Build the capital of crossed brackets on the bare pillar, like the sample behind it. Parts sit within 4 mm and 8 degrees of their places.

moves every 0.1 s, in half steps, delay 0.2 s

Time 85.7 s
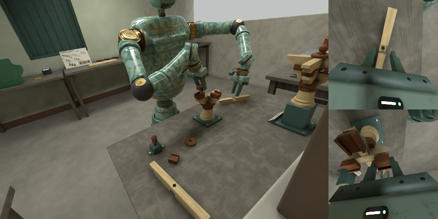C529 R541583442530593520446500584037e470553390 L602612472479598497487500599040e619518534

R500506502
R500508502
R500510500
R500510500
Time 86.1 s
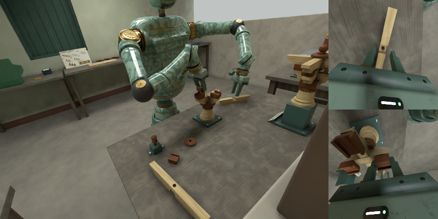C529 R542584442530593519446500584037e470555391 L602612472479598497487500599040e619518534

hold
hold
hold
R498500500500498500510
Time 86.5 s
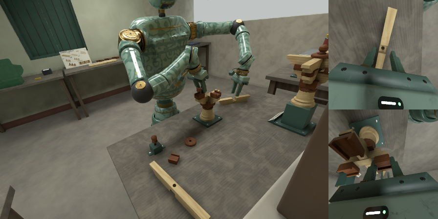C529 R542586442531593520446500584037e469556391 L602612472479598497487500599040e619518534

R498500500500498500509
hold
hold
R500496502
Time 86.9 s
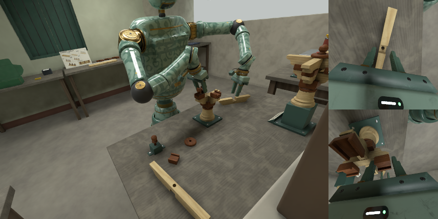C529 R541586442530593520445500584046e469556391 L602612472479598497487500599040e619518534

R500480500
R496462497500502500500
R476448485497508504500
R452444469497516506500
R430462450497524508500
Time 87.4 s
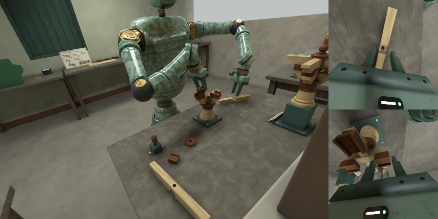C529 R541582442531593520446500584046e470553390 L602612472479598497487500599040e619518534

R419488439495528509503e414464477
R418508431494530511500e403478487
R421520427496530514500e398482497
R427528424498532514500e399482503
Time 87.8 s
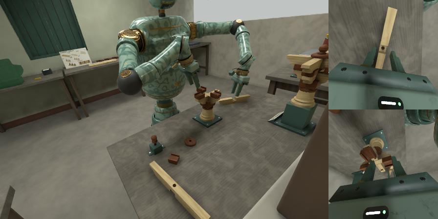C529 R528574432529595512460501592048e458542383 L602612472479598497487500599040e619518534

R432532422498532512503e404484512
R438536419498530512500
R444538418498530512500
R451542415498530512500
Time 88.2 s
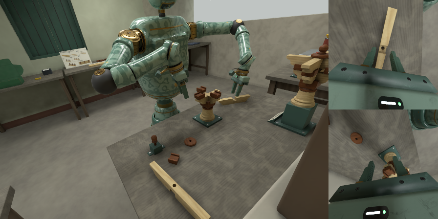C529 R513579415522597504483500599052e436539383 L602612472479598497487500599040e619518534

R455546415498530512500
R461548414498530512500
R465548413500528512500
R471550413501526510500
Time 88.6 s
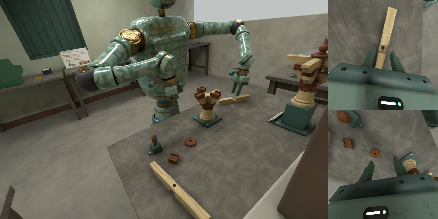C529 R502588396514599500505500600052e423536386 L602612472479598497487500599040e619518534

R477552414501526510500
R483556415501526510500
R486558420501524508500
R491556434501520506500
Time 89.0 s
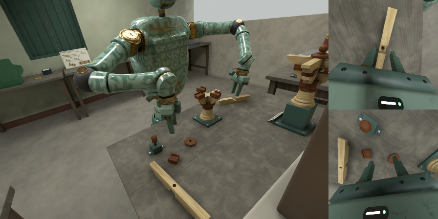C529 R495600377505600499526500597052e421537387 L602612472480598497487500599040e619518534

R497552449501516504500
R500540470
R500526486498504502500
R503512496
